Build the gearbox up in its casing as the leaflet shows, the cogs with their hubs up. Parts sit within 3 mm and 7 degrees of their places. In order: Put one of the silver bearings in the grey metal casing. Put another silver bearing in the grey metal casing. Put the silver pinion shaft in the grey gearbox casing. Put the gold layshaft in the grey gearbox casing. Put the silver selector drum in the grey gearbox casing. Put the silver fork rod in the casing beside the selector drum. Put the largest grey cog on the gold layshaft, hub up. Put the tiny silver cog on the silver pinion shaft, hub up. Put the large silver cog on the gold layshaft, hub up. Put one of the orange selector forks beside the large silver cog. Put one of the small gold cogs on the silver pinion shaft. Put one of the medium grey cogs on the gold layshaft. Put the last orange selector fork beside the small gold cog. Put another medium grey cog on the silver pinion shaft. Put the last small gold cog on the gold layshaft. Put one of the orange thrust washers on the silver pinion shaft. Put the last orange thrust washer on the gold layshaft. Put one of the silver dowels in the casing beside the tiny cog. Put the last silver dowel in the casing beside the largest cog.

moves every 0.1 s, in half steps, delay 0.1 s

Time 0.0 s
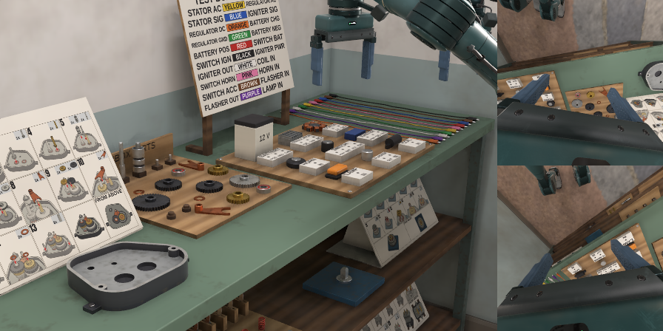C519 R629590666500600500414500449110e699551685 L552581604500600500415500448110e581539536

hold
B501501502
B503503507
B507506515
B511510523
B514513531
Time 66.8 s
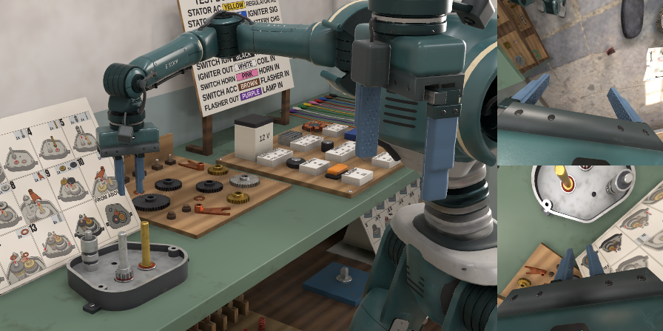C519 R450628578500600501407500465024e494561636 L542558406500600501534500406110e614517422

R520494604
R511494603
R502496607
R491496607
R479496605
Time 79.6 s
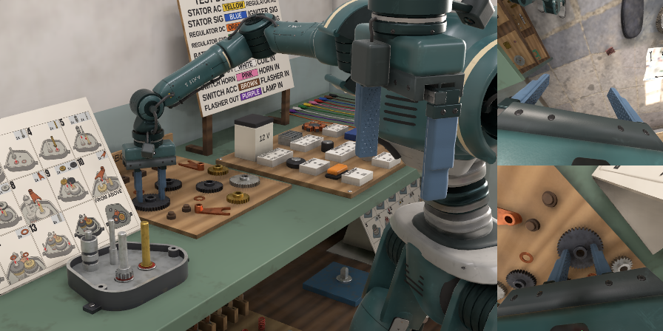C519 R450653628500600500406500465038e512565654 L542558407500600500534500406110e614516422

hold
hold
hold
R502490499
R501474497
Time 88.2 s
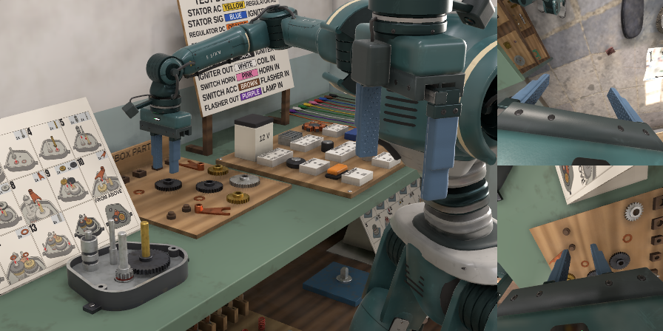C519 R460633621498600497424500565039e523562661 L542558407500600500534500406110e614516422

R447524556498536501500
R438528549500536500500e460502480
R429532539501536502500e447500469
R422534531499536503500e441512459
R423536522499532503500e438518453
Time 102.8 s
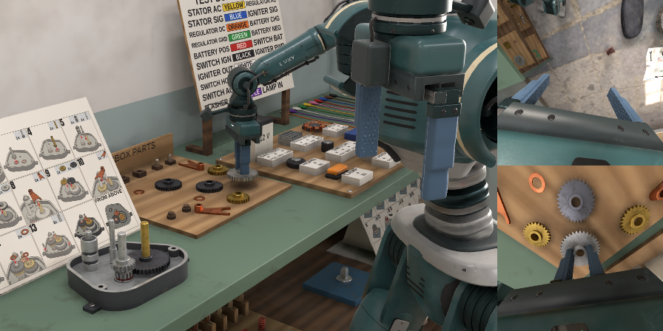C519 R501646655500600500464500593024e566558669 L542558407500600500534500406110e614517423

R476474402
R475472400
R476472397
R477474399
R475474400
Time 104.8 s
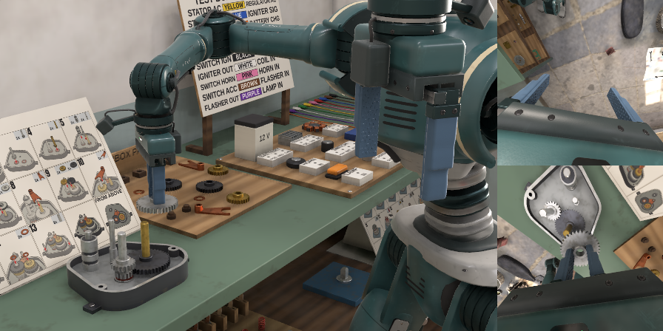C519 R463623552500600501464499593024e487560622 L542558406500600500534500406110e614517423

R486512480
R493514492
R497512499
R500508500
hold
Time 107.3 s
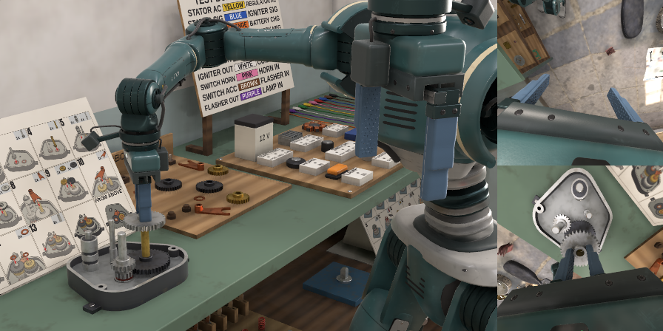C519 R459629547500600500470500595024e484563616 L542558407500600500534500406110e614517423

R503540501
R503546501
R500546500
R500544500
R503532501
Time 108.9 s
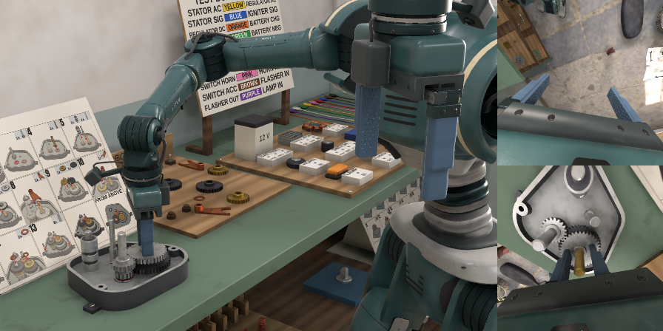C519 R459645547500600500470500595034e484569614 L542558407500600500534500406110e614516422

R500466500
R498448501
R499434503
R501432508500502500500
R505440517500506500500
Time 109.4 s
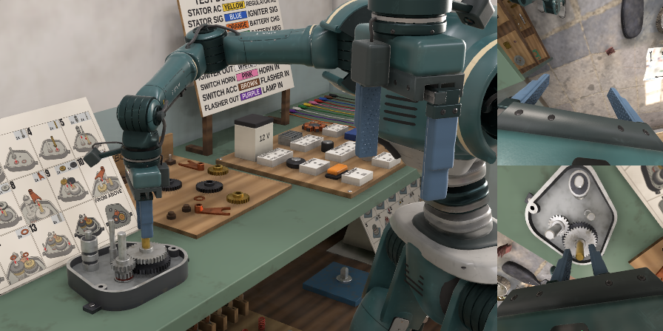C519 R459634547500600500470500595032e484565616 L542558407500600500534500406110e614516422

R511468539502512499500
R513496559502516499500
R518516579500522500500e531496567
R523526590500526500500
R525530595500526500500
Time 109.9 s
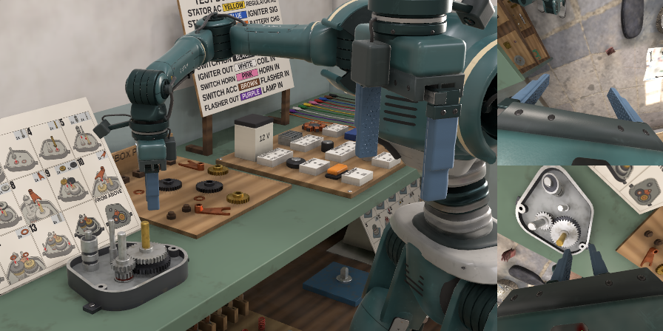C519 R462627559500600500483500598032e489561628 L542558406500600500534500406110e614516422

R525532595499526498500
R525532595499526498500
R526532597502528499500
R525530595500528500500
R526532597500528500500
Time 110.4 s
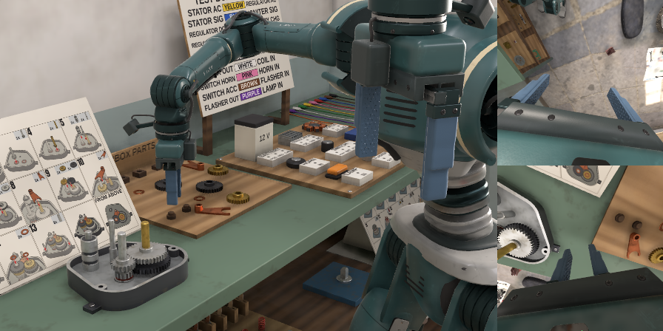C519 R469636585500600500508500600032e505563648 L542558407500600500534500406110e614516422

R525530595500526500500
R527530595502526499500
R523528584502524499500
R518528568500520500500
R511532545500512500500
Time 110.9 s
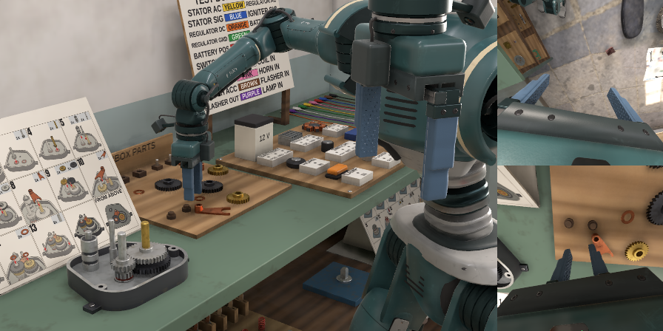C519 R476644611500600500532500595032e524563662 L542558407500600500534500406110e614516422

R506538526500506500500
R502534510
R501526502
R500518500
R500512500
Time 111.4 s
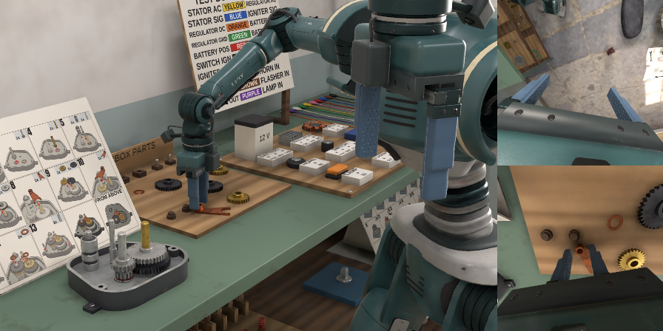C519 R478653617500600500538500593032e526563663 L542558407500600500534500406110e614516422

hold
hold
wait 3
R499500498500502500468
hold
R500500500
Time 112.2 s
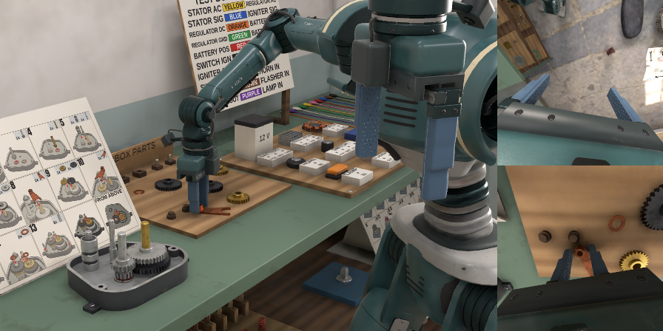C519 R478654617500600500538500592032e526563662 L542558407500600500534500406110e614516422

hold
hold
hold
R500492500
R500476500
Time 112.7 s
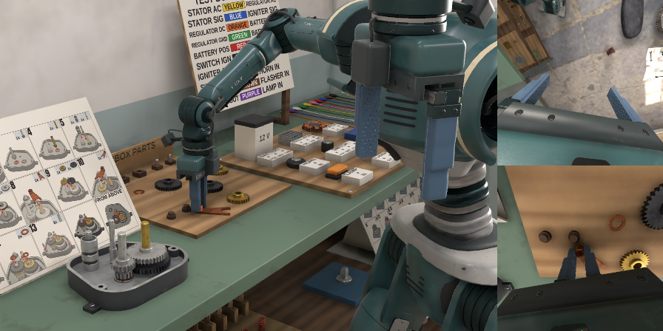C519 R478654617500600500539500592016e526563662 L542558407500600500534500406110e614516422

R496458491
R489446477
R477448458500502500500
R469460437500504500500e449500475
R461470423500506500500e429498462
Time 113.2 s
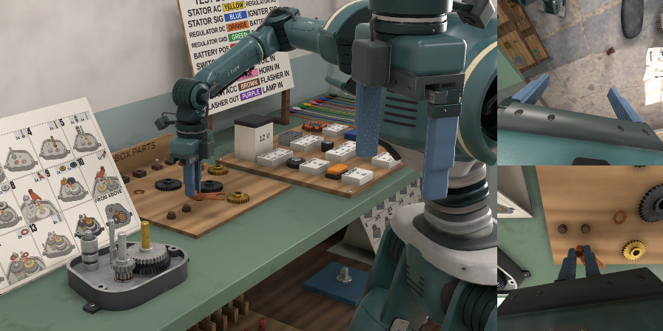C519 R475642611500600500540500592016e525563662 L542558407500600500534500406110e614516422

R457472414500506500500
R456472410500506500500
R455472408500506500500
R455472408498506501500
R454472406498504501500
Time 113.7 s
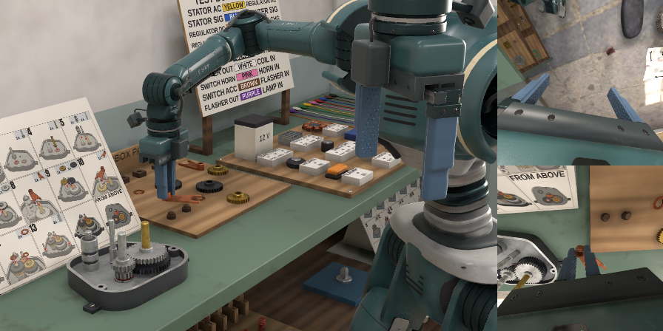C519 R462635587500600500545500589016e505563649 L542558407500600500534500406110e614516422

R454472406500506500500
R454472411500506500500
R454472411499506503500
R456474412499506503500
R461476419500504500500e464486420
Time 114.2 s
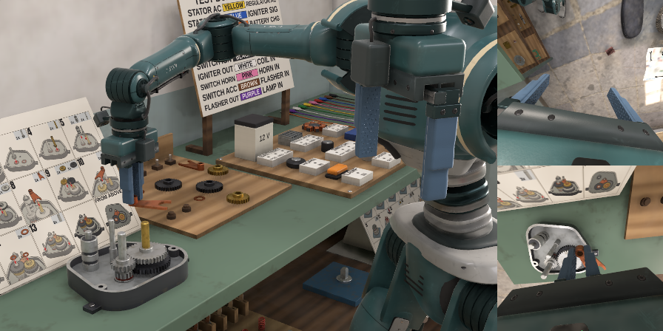C519 R450627562499600500550501587016e490562628 L542558407500600500534500406110e614516422

R471484438500504500500
R479496459
R487508477
R494514490
R499512496500502500500
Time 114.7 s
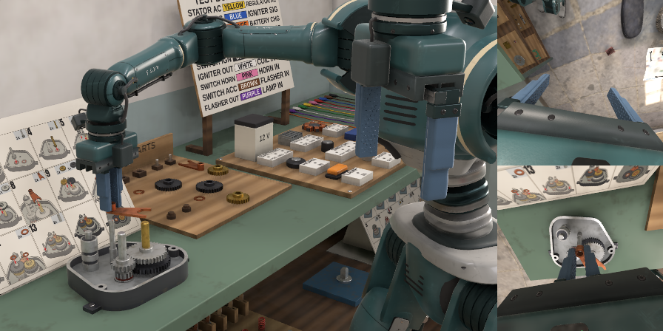C519 R443626550499600500552501586016e483561613 L542558407500600500534500406110e614516422

R500508500
R500504500
hold
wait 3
R500502500
R502506499500502500500
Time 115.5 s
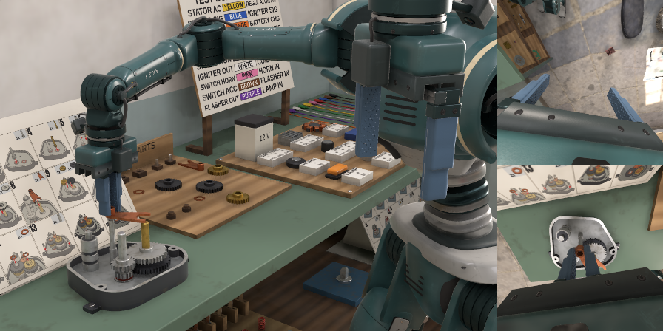C519 R443627549499600500552501585016e483562612 L542558407500600500534500406110e614516422

R502506499
R502506499
R500504500
R500504500
hold
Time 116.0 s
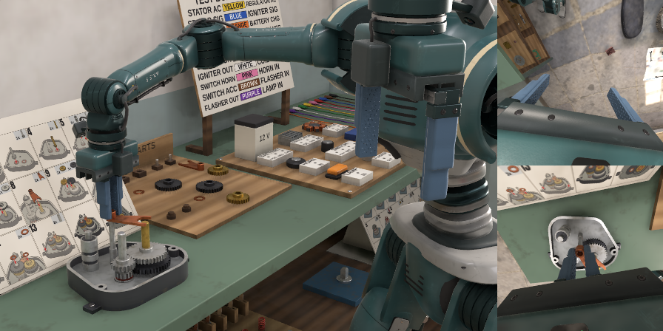C519 R444629549499600500553501585016e483563612 L542558407500600500534500406110e614516422

R500502500
R500502500
hold
hold
hold
R500514500
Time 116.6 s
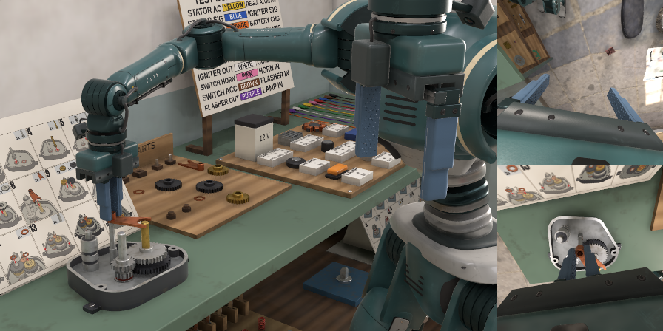C519 R444630549499600500553501585016e483563612 L542558407500600500534500406110e614516422

R500528500
R500536500
R500536500
R500530500
R502522499
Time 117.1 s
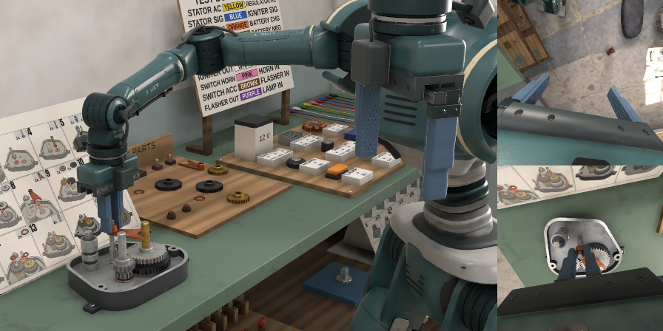C519 R444637549499600500553500585016e483566611 L542558407500600500534500406110e614516422

R500514500
R500510500
hold
hold
hold
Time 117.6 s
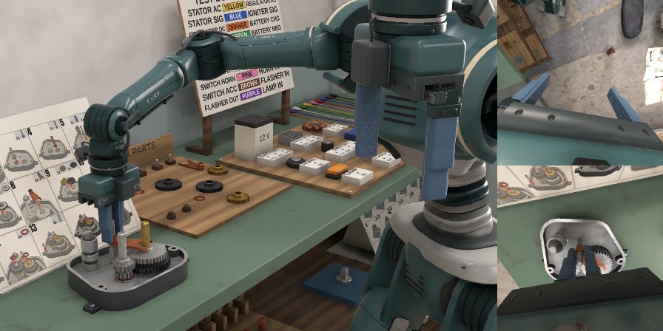C519 R444641549499600500553500585016e483568610 L542558407500600500534500406110e614516422

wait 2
R498500501
R498502501502502499500
R500506500
R500506500
R500506500
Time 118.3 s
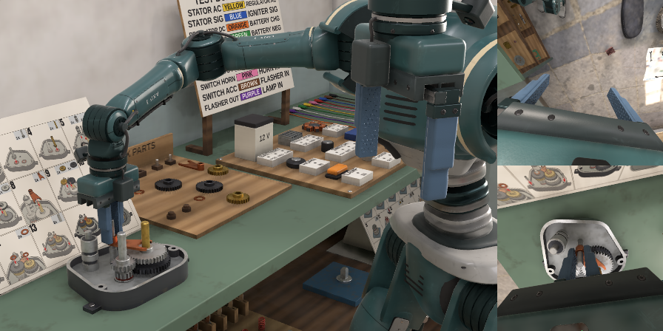C519 R443641549499600501554500584016e483568610 L542558407500600500534500406110e614516422

R500504500
R500504500
R500506500
hold
hold
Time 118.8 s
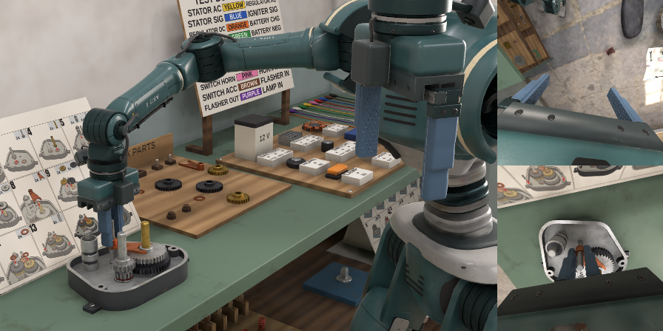C519 R443643549499600501554500584016e483569609 L542558407500600500534500406110e614516422

hold
R500500500500500500510
hold
hold
hold
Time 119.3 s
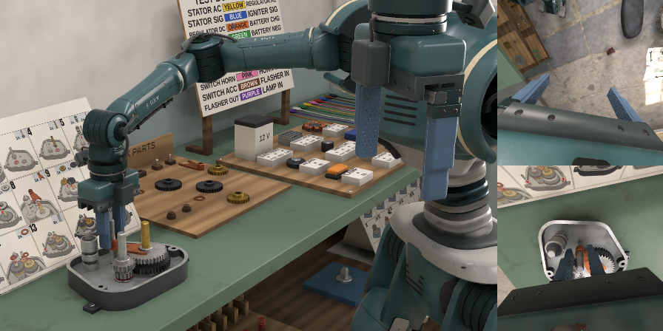C519 R443643549499600501554500584026e483569609 L542558407500600500534500406110e614516422

R500490500
R500472500
R500452500
R501434502
R507432512
R521442530
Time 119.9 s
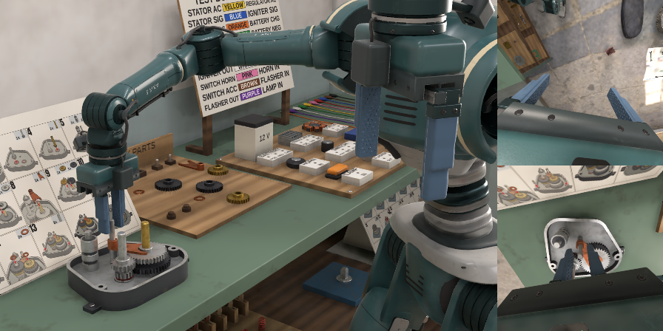C519 R443633549499600501554500584026e483565611 L542558407500600500534500406110e614516422

R533466551
R543494569500498500500
R550518581499498498513
R556526587501498497500
R560526590
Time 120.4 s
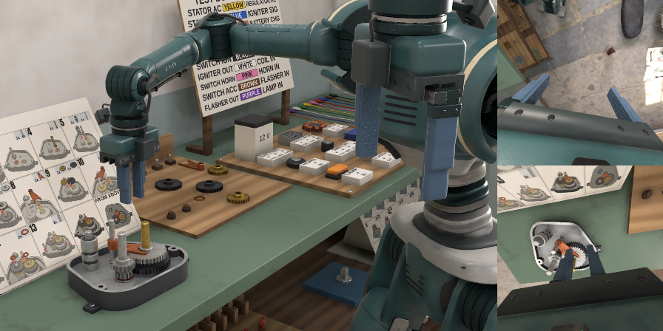C519 R453627564499600500553500585028e490562628 L542558407500600500534500406110e614516422

R560524592500498500500
R558524591e571498581
R558526591499498498500e575494574
R559524593
R559524593
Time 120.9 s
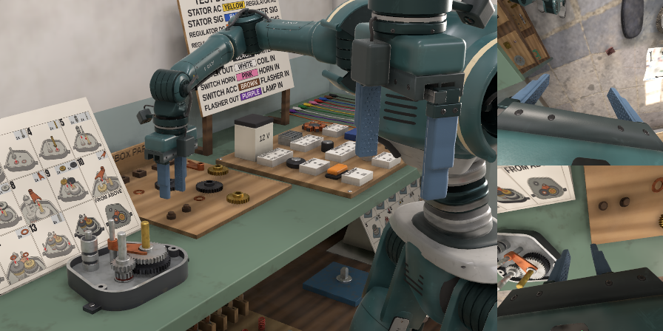C519 R469634589499600500552500586039e507562651 L542558407500600500534500406110e614516422

R558524591502498499500
R560526592
R560526592500498500500
R559524593
R558524591
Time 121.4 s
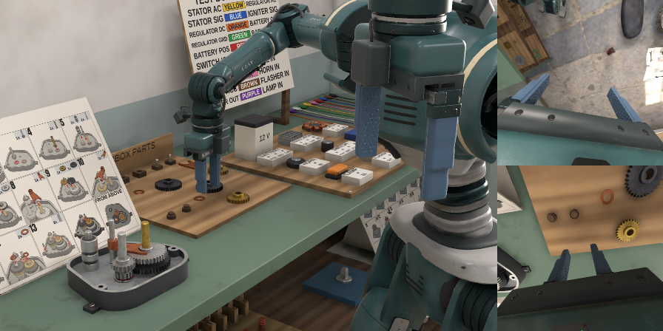C519 R485641614500600500550500586039e533560665 L542558407500600500534500406110e614516422

R552522583502498499500e587488517
R545526570
R530530548
R518534529
R507530512499500498500
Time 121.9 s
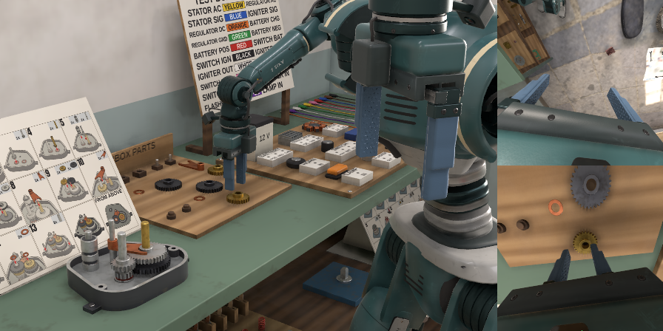C519 R498648634500600500549500587039e553557669 L542558407500600500534500406110e614516422

R501524502
R499516498500500500500
R500508500
hold
hold
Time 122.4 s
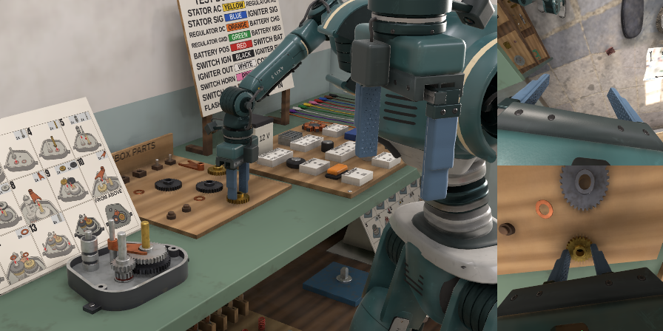C519 R499653635501600500549500587039e551557669 L542558407500600500534500406110e614516422

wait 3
R499500498500500500461
hold
R500500500
hold
hold
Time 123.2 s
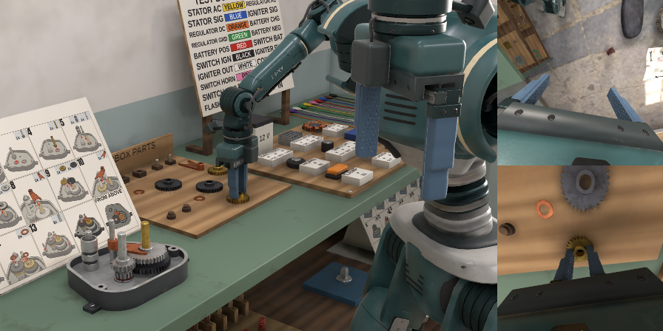C519 R499653635501600500549500587024e551557669 L542558407500600500534500406110e614516422

hold
R500492500
R499478496
R491468484
R484466465
R474470446
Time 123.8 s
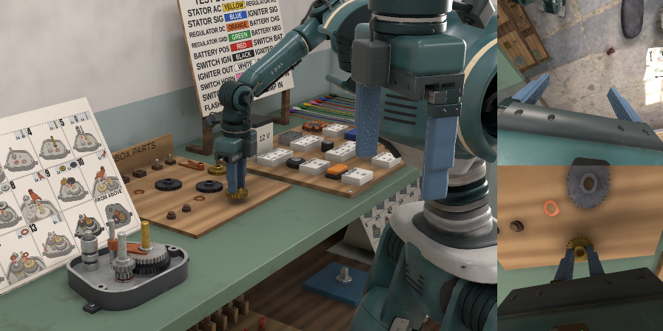C519 R498648633500600500549500587024e552557669 L542558407500600500534500406110e614516422

R464472426
R457472414
R455470408
R454470406
R455472408
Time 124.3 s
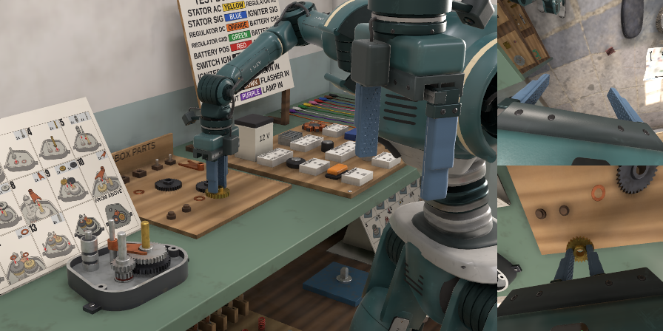C519 R487641611501600501549499587024e535560666 L542558407500600500534500406110e614516422

R456472406
R457472407
R454470406e412498440
R455470408
R454470406
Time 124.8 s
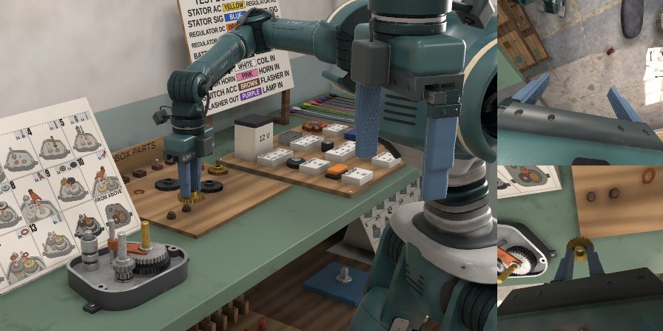C519 R475633586501600501549499587024e510562653 L542558407500600500534500406110e614516422

R456472406498500501500
R457472407
R457470407
R454470406
R454472406
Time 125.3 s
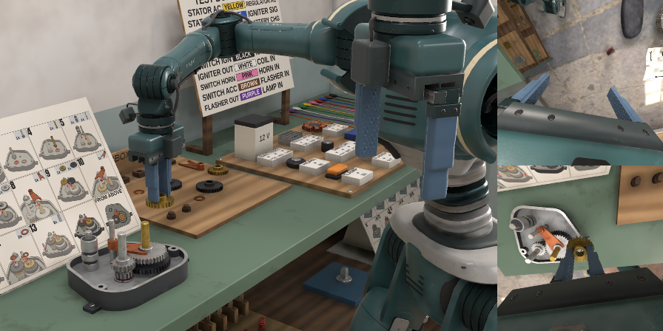C519 R464626563500600500550500587024e492561632 L542558407500600500534500406110e614516422

R457474409
R461476419e472486414
R466490430
R475512448
R485526467
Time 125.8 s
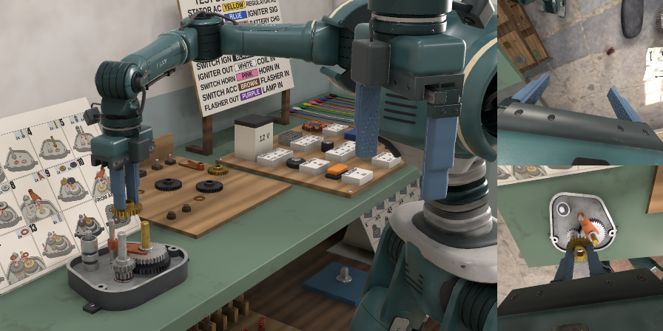C519 R452620539500600500549500587024e482559608 L542558406500600500534500406110e614516422

R491526484
R496520495
R500514500
R501510502
hold
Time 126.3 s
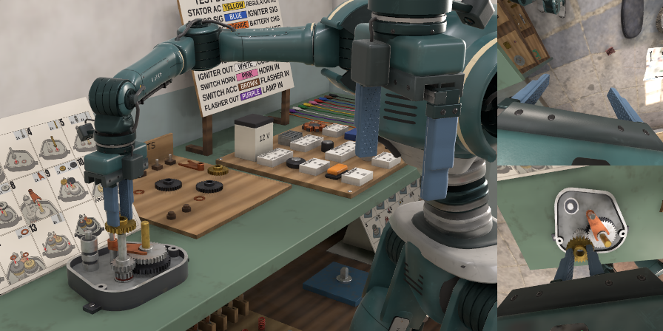C519 R450626536500600500549500587024e481562603 L542558407500600500534500406110e614516422

R500500500
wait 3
R500500500
R502502499502500499500
R502506499
hold
R500504500
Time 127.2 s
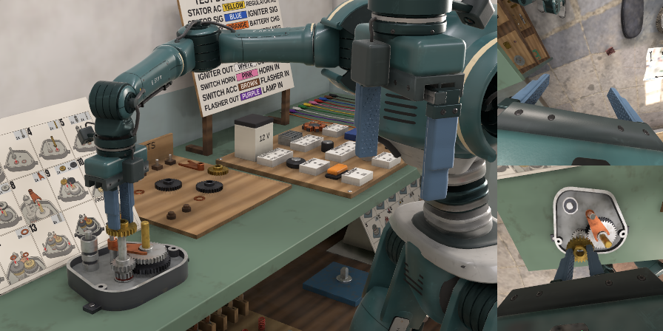C519 R451627535500600501549499587024e481562602 L542558407500600500534500406110e614516422

R499502498
R499504498
hold
R500502500
hold
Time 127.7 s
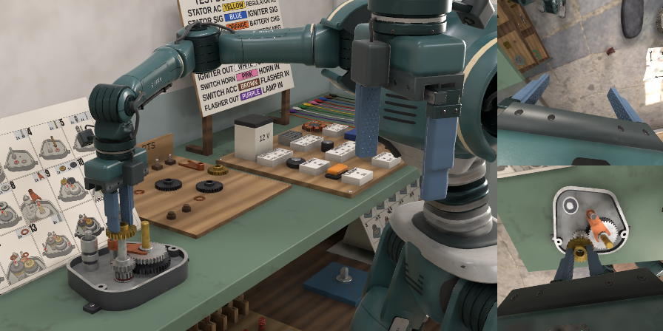C519 R450628535500600501549499587024e481563602 L542558407500600500534500406110e614516422

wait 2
R500514500
R500530500
R502542499
R502544499
R502538499
